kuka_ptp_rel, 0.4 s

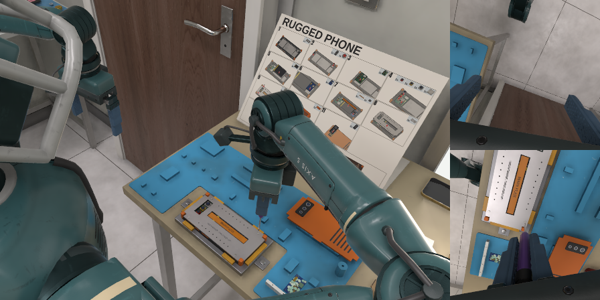R joints 113 45 -98 115 -72 90 -53, 394 -164 956, 0 0 -100, 86 51 0, 14. L joints 132 63 -108 132 117 -93 77, 305 232 982, 0 1 -100, -18 98 1, 110. Torso joints 291. Base. Camera 15 -400 1495, 55 49 -68, 68 -73 3

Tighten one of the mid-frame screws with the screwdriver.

R: PTP_REL {A1 -3.18, A2 0.00, A3 3.63, A4 0.06, A5 -1.62, A6 2.36, A7 -46.03}
R: GRIP(0.0)
L: PTP_REL {A1 0.02, A2 0.06, A3 0.00, A4 0.02, A5 0.01, A6 -0.02, A7 -0.03}
